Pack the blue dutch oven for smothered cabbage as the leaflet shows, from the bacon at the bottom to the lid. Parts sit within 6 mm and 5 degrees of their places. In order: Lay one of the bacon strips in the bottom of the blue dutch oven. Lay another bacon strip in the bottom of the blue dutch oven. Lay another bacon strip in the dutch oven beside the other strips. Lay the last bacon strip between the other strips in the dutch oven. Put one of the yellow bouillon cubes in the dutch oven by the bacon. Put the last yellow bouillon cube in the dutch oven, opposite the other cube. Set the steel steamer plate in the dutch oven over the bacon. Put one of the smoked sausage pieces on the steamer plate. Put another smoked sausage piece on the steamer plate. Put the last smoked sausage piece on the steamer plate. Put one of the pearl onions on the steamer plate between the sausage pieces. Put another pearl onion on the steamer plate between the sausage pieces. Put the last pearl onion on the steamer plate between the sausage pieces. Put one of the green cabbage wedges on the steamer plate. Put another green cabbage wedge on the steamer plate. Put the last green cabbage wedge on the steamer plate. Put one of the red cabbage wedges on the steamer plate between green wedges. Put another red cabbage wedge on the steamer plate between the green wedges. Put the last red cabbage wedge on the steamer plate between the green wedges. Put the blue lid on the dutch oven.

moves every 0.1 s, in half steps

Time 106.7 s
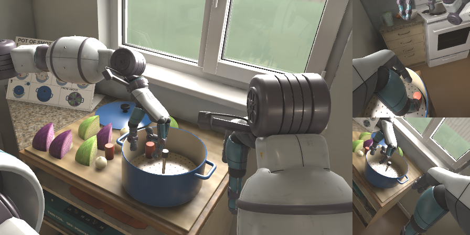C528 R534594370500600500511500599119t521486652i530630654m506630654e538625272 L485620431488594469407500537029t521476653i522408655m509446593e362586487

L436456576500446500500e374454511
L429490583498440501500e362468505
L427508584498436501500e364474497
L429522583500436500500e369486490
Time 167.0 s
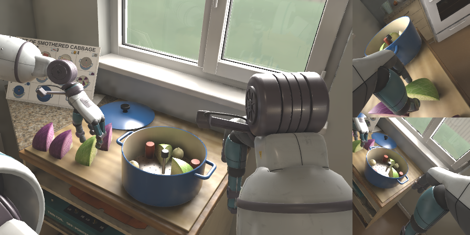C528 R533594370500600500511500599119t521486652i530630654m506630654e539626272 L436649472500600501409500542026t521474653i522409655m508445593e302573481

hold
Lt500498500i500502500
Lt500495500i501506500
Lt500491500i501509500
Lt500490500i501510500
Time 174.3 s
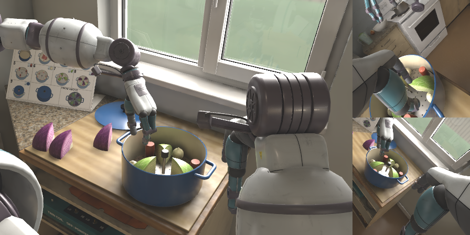C528 R533594370500600500511500599119t521486652i530630654m506630654e538626272 L478624453501600501433500574026t521474653i522410655m509446593e352564487

L429488595500470500500e401488500
L429504595498470501500e401498498
L429516595500470500500e412504495
L430534592500470500500e416518495
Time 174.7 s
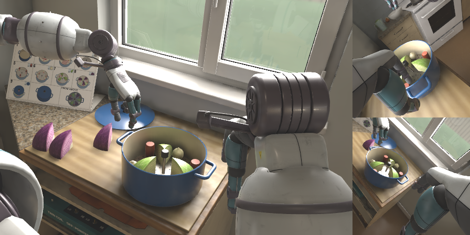C528 R533594370500600500511500599119t521486652i530630654m506630654e538626272 L464624472501600500419501558026t521474653i522410655m509446593e332563487

L433538593501470502500e422520493
L436546588501472502500e431520492
L439550581501474502500e440518490
L451542566500480500500e451514492
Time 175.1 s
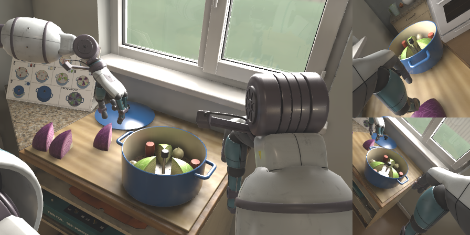C528 R533594370500600500511500599119t521486652i530630654m506630654e538626272 L451633490500600500409500541026t521474653i522410655m509446593e318567485

L464528547502486499500
L483514524502492499500
hold
L501500502
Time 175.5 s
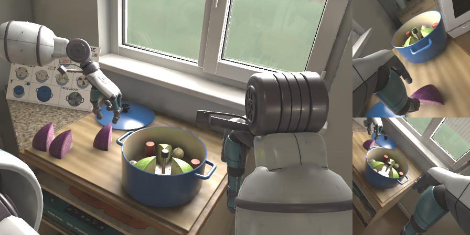C528 R533594370500600500511500599119t521486652i530630654m506630654e538626272 L446637496501600500406501535026t521474653i522410655m509446593e313569484

L500498500501500502500
L500500500
hold
L500512500
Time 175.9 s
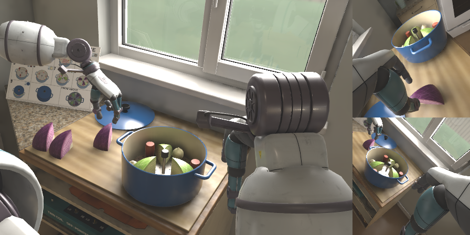C528 R533594370500600500511500599119t521486652i530630654m506630654e538626272 L446636496500600501406500535026t521474653i522410655m509446593e313569484

L499530498
L498546497
L496550498e501514502
L497542499e504512502
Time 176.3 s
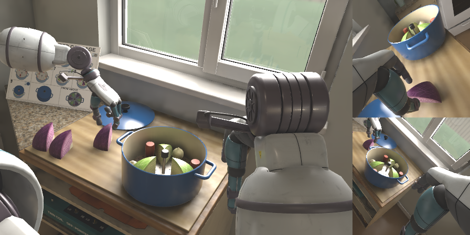C528 R533594370500600500511500599119t521486652i530630654m506630654e538626272 L445644496500600501406500535026t521474653i522410655m509446593e313572485

L500530500
L502522499501500502500
hold
L500502500
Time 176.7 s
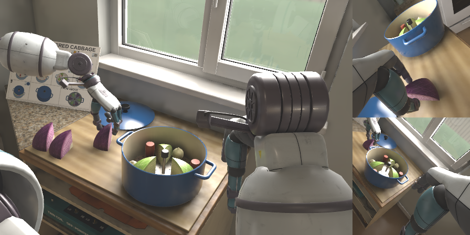C528 R533594370500600500511500599119t521486652i530630654m506630654e538625272 L445649496500600501406499535026t521474653i522410655m509446593e314574485

hold
Lt500497500i500504500
Lt500493500i501508500
Lt500490500i501510500
